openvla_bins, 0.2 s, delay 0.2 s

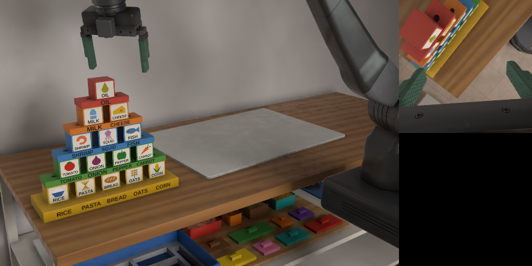R -175 -149 983, 4 84 54, 98 8 -19, 110. Base. Camera 541, 1 -94 -33

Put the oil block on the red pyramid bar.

142 138 108 144 79 114 254 128 128 128
